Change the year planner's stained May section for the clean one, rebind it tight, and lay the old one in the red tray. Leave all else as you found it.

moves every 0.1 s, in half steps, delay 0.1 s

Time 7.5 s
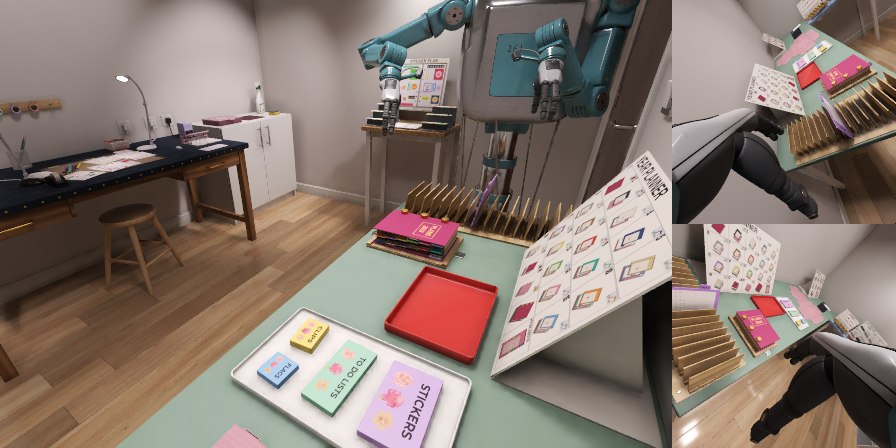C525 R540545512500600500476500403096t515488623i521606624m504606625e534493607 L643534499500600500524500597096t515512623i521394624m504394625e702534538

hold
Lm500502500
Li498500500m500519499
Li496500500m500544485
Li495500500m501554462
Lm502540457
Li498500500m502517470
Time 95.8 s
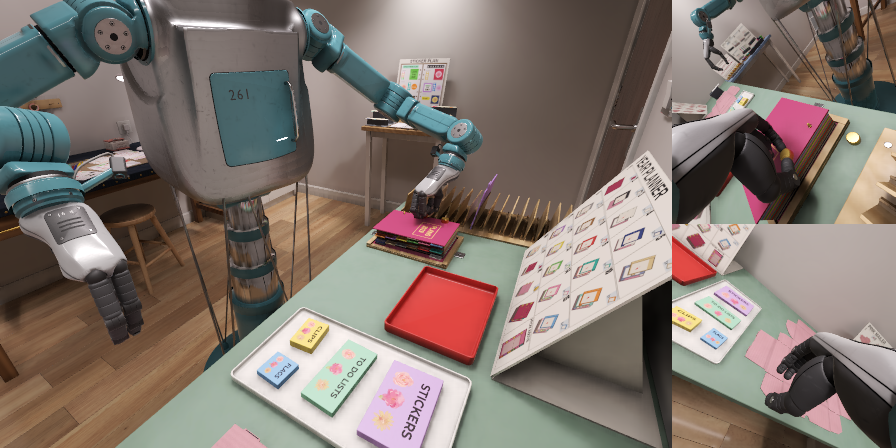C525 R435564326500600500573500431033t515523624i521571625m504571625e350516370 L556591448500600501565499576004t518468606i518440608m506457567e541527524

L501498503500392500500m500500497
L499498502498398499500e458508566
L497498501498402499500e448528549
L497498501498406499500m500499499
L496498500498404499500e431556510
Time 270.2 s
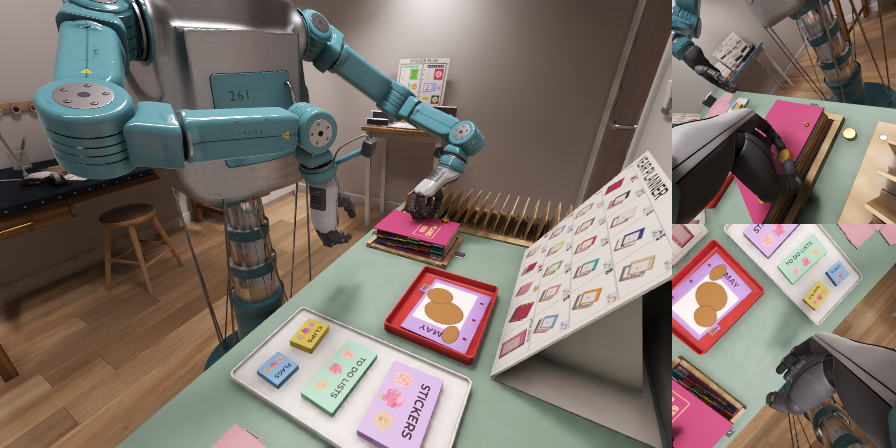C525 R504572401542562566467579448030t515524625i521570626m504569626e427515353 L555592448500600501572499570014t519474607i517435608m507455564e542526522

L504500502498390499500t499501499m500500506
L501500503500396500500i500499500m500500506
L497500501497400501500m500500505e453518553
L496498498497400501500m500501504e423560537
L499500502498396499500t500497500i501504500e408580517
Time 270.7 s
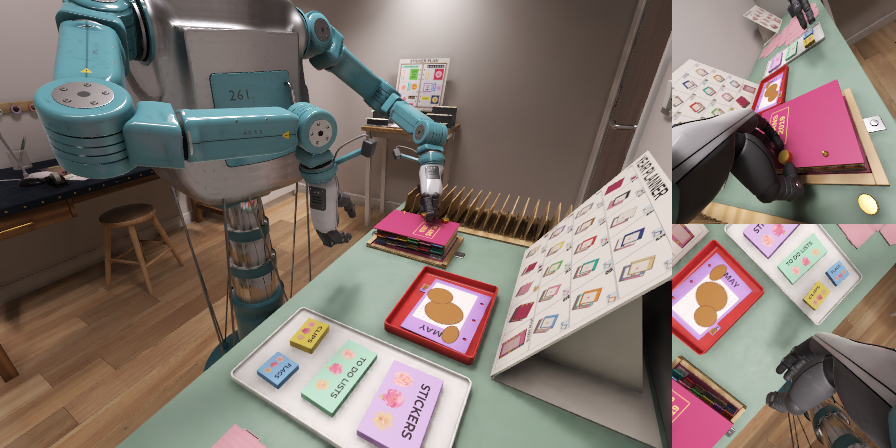C525 R504572401542562566467579448030t515524625i521570626m504569626e427515353 L555592448499600501494499600017t518475606i517431608m507456572e536526537

L503500504501392498500t500495500i501505500
L503500504501388498500i500505500
L503500504502384496500t500497500i500505500
L500500504502384496500t500498500i500505500
L499500502503384499500t500498500i501505500
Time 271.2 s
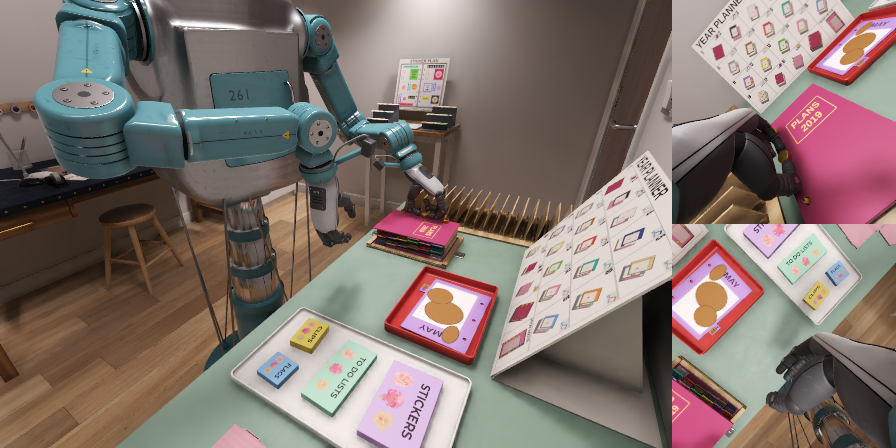C525 R504572401542562566467579448030t515524625i521570626m504569626e427515353 L555592449499600499408500539007t518470606i518439608m507457574e506552527

L497500501503394499500t500501500i500501500
L496500500503436499500t500498499i500503498m500500499
L497500501503488499500t501494497i501506496m500500497
L499502502503546499500t501492496i502508495
L502502501503590499500m500500497
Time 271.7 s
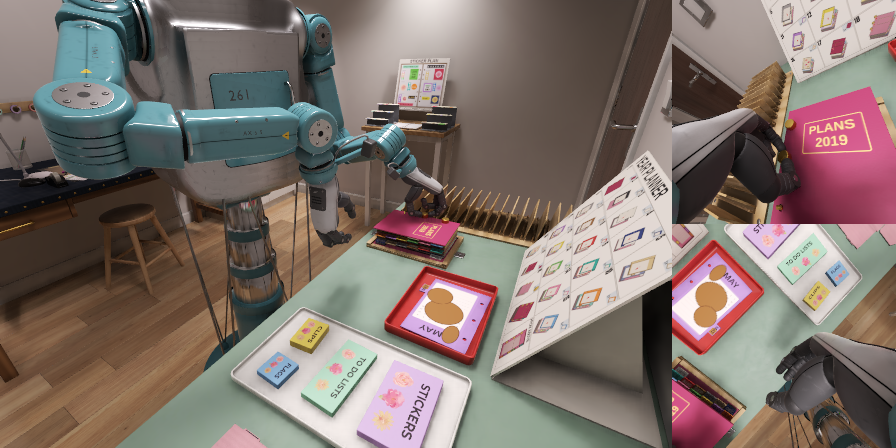C525 R504572401542562566467579448030t515524625i521570626m504569626e427515353 L555592449500600499400500506005t518468606i518440607m507457571e499556516

L501500498502612501500t500492497i502510496m500500497e578446612
L501500498500616500500m500500497
L501502498500616500500m500500497
L499502497499616502500i501510495m500500497
L501502498499610502500
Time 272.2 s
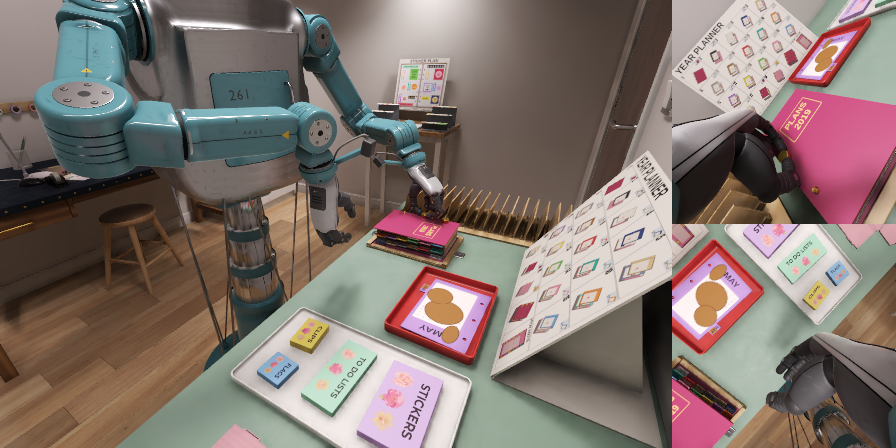C525 R504572402542562566467579448030t515524625i521570626m504569626e427515353 L555592449500600501445500583004t518468606i519441608m507457567e517543536

L501502498499602502500m500500497e591420494
L503502499500598500500e578436470
L504502497500598500500
L504502497500604500500m500499499
L502502496497610501500
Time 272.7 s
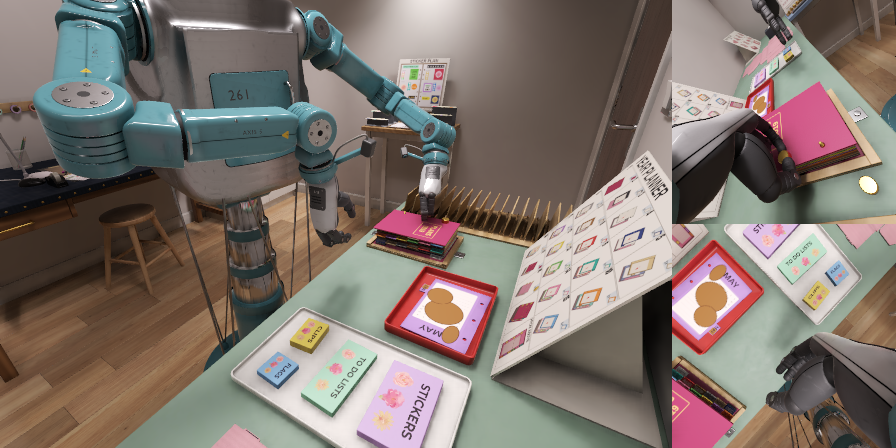C525 R504572401542562566467579448030t515524625i521570626m504569626e427515353 L555592448500600501542499591004t519468606i518441608m507456564e540525531

L502502496497614501500
L501500494500616500500
L500500496500618500500
L498500495500616500500
L500500496500590500500t499496498i501505497
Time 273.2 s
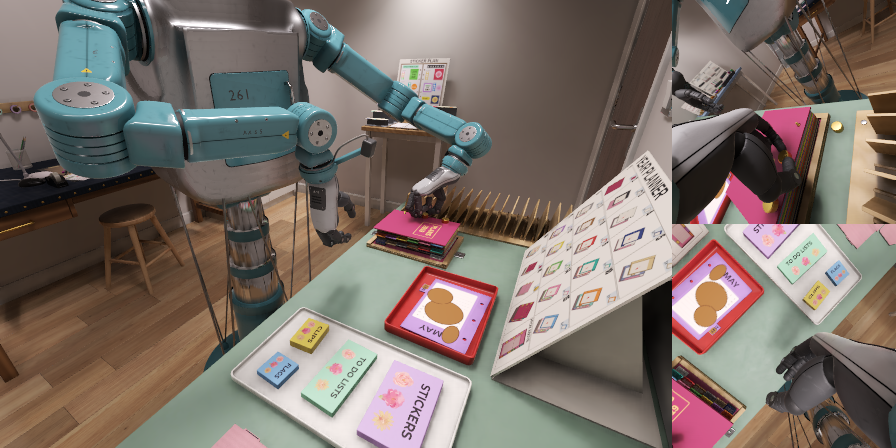C525 R504572402542562566467579448030t515524625i521570626m504569626e427515353 L555592449500600500599500510005t520468606i518441608m507456563e545526505

L501500494t499500500i500501500
L501500494500486500500t500501500i500499500
L500500496500432500500t500502500i500499500e499502555
L502500496500398500500t500503501i500498500
L503500499500388500500t500503501i500497500
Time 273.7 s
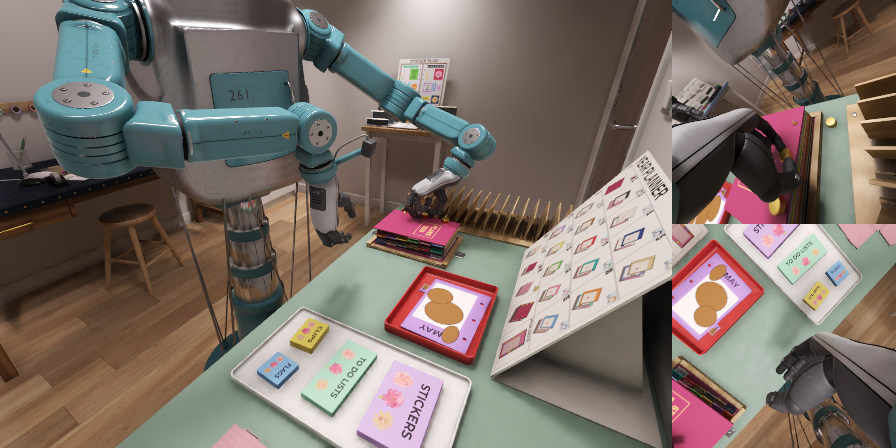C525 R504572401542562566467579448030t515524625i521570626m504569626e427515353 L555592448500600500594500534008t520470607i518438608m507456563e545526510

L502500501500388500500t498507499i499492499m500501504
L502500501497386501500t498505499i499494499m500501507
L503500504498390499500t498502499m500501507
L501500503498396499500m500500506
L498498499497400501500t499499500m500500504e456516557
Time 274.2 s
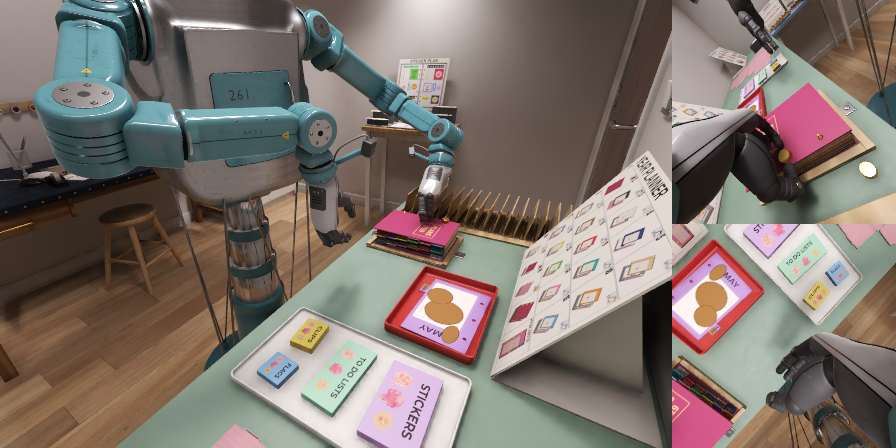C525 R504572401542562566467579448030t515524625i521570626m504569626e427515353 L556592448500600501522499598016t518475606i517432608m507457571e538524534

L496498498497400501500e425558538
L499500502498398499500e410580517
L503500504501392498500m500499501
L503500504501388498500t500497500i500503500
L503500504501384498500t501495500i501505500
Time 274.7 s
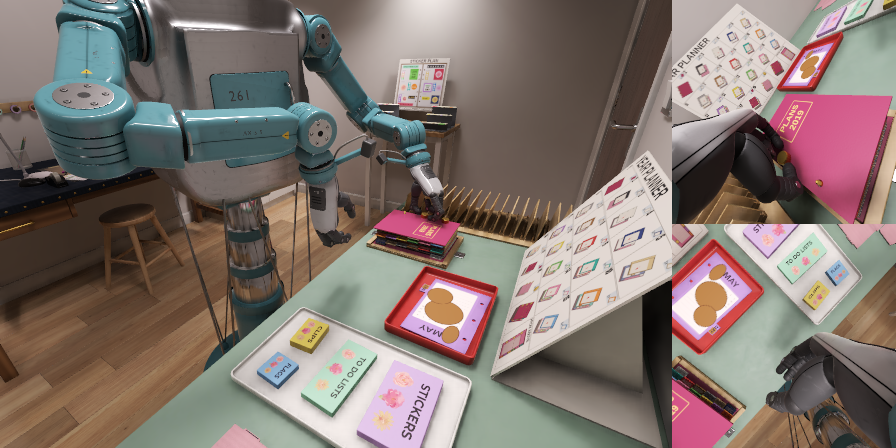C525 R504572401542562566467579448030t515524625i521570626m504569626e427515353 L555592448499600500442499581016t517475606i517432608m507457574e522538538

L500502504501384498500
L498500504503384499500i500505500
L497500501503392499500t500498500i500505500
L496500498503432499500t500501500i501505500
L496500498504474500500t500503500i501505500
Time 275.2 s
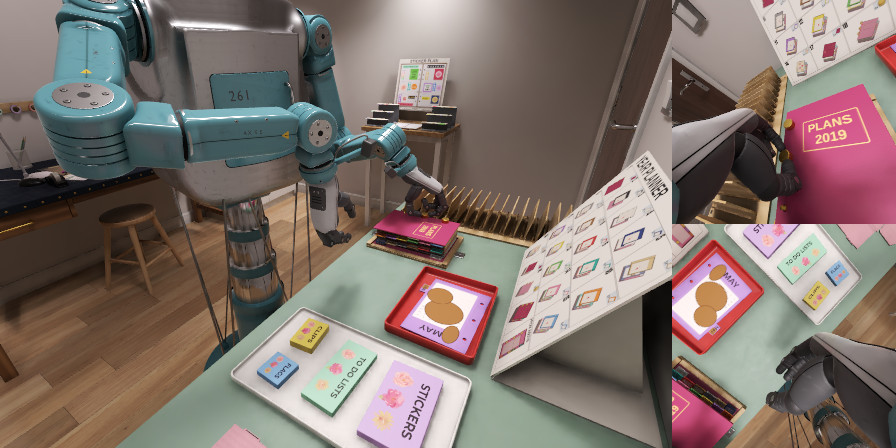C525 R504572401542562566467579448030t515524625i521570626m504569626e427515353 L555592449500600498400500493007t518470606i518439608m507456574e497558512

Lt500499499i500502498m500500499
Lt500495498i500504497m500500497
Lt500492497i501506496
L498502499500518500500t501492497i502508496m500500497
L501502498500560500500t501494498m500500497
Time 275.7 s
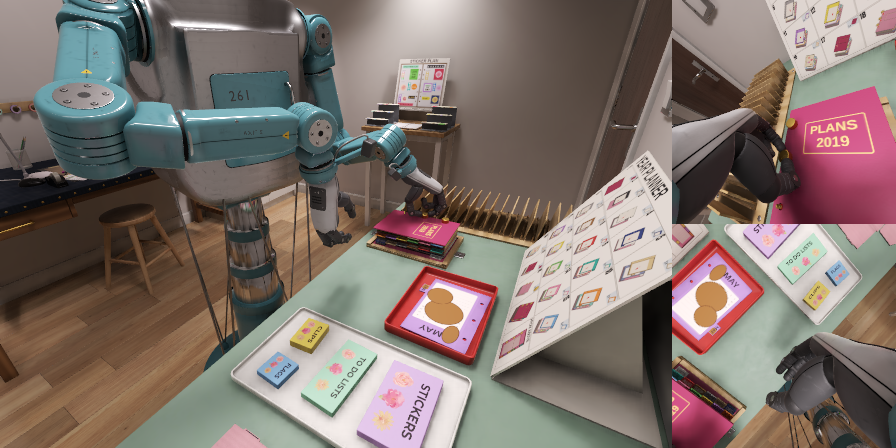C525 R504572401542562566467579448030t515524625i521570626m504569626e427515353 L555592449500600500400500495005t518468605i518440607m507456571e497557512

L500502500500598500500t501493497i502510495m500500497e556462606
L501502498500614500500m500500497
L501502498500616500500t500493497m500500497
L499504497499616502500
L497504496499612502500m500500497
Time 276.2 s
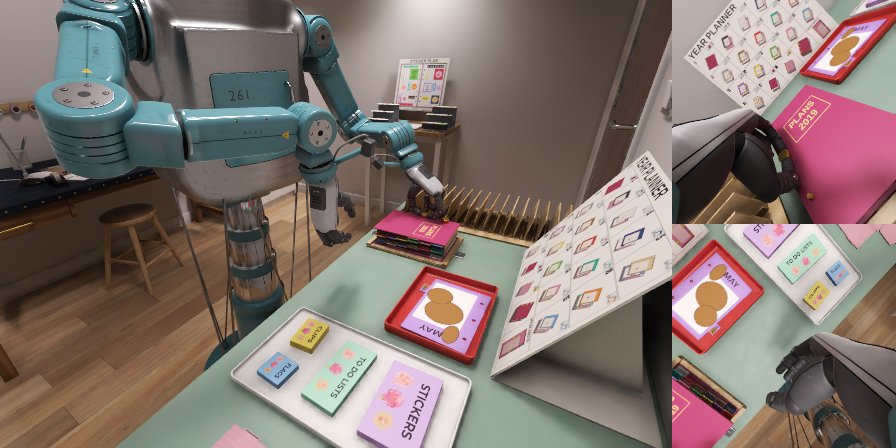C525 R504572402542562566467579448030t515524625i521570626m504569626e427515353 L555592449500600501440500580005t518468606i519440607m507456566e518542537

L499502497499606502500
L499502497499602502500e591418490
L501502498499598502500m500499498e577438468
L501502498500598500500
L502502496500604500500
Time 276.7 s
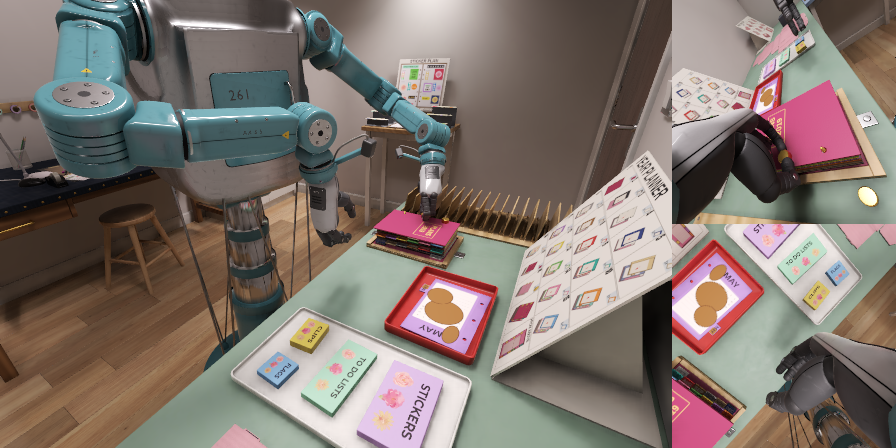C525 R504572401542562566467579448030t515524625i521570626m504569626e427515353 L555592449500600501528499596005t519468606i519440607m507455563e539525534

L500502496499610502500
L498502495499614502500
L497502496500616500500
L497502496500616500500
L497502496500614500500i501509496
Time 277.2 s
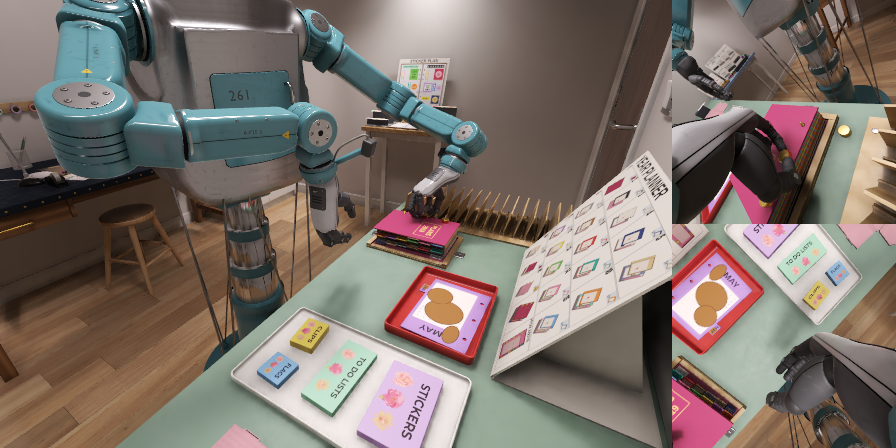C525 R504572401542562566467579448030t515524625i521570626m504569626e427515353 L555592448500600500597500526005t519468606i519440607m507455563e545527509

L497502496500580500500t499497499i500504499
L498502495501532498500t500501500i501500500
L500502496501472498500i500499500
L501502498502422501500t500502500i500498500e495504562
L501502498502394501500t499503500i499498499
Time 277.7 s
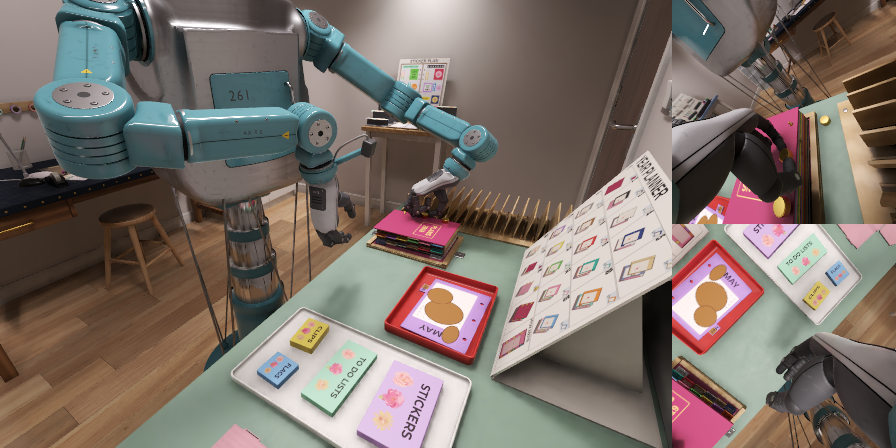C525 R504572401542562566467579448030t515524625i521570626m504569626e427515353 L555592448500600500598500518008t520469606i519439608m507455563e545526506

L502502501500388500500t500505501i500496499
L501500503500386500500t498507501i499494500m500501505
L504498502500386500500t498504500m500501506
L504498502498390499500t499501499m500500506
L501500503498396499500t499499499m499500506e470490572
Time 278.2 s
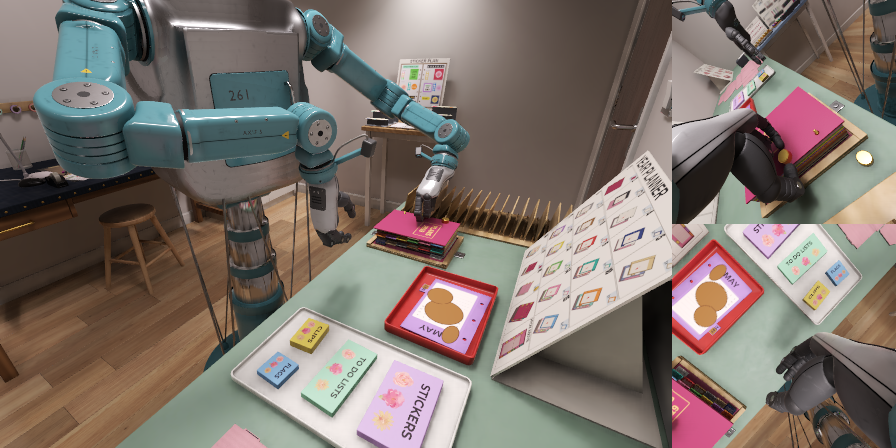C525 R504572401542562566467579448030t515524625i521570626m504569626e427515353 L556593448500600501537499593017t518476607i518432608m507456568e539525531

L497498501497400501500i499499500m499501505e449524553
L498498499497400501500m500501504e422562534
L500500500498396499500t500496500i500504500m500500502
L504500502499390497500t501495500e399588485
L505498504502386496500i501505500
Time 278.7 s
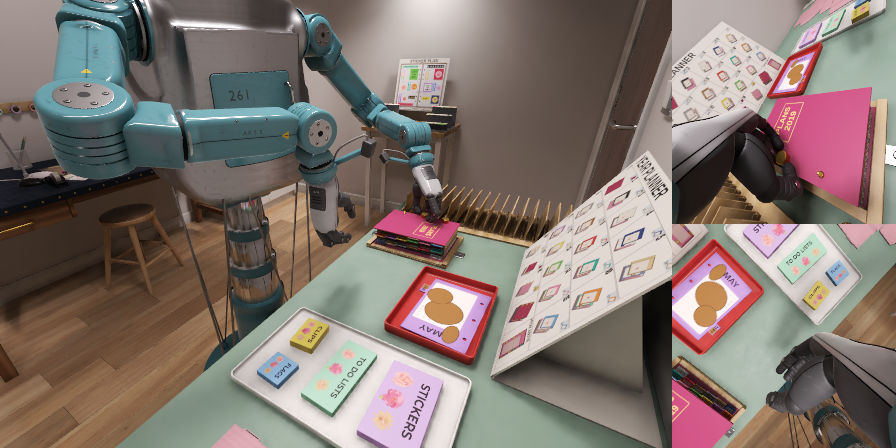C525 R504572401542562566467579448030t515524625i521570626m504569626e427515353 L555593448499600500447500585012t517472606i517435608m506457574e520540538

L502500505501382498500t500497500i500505500
L501498503501382498500i500505500
L499500502503384499500t500498500i501505500
L499500502504398497500t500497500i500500499e443536391
L497498501504440497500t500500499i500502499
